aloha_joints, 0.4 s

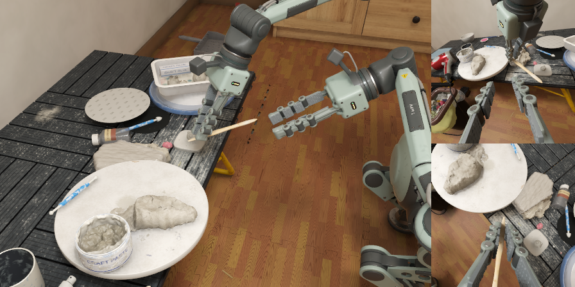R joints 75 -1 -82 55 65 -64 19, 708 142 444, 34 26 -91, 62 -78 1, 11. L joints 38 32 -71 125 -17 -106 83, 542 129 485, 83 30 -47, 34 -94 0, 37. Torso joints 17. Camera 475 809 972, 23 -75 -63, -96 -28 -1
[0.659, 0.552, -1.244, 2.187, -0.299, -1.845, 1.452, 0.32, 1.303, -0.018, -1.431, 0.957, 1.127, -1.116, 0.325, 0.10, 0.017]

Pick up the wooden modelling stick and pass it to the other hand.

[0.659, 0.552, -1.244, 2.187, -0.299, -1.844, 1.452, 0.32, 1.346, -0.169, -1.434, 0.848, 1.031, -1.197, 0.647, 0.06, 0.017]
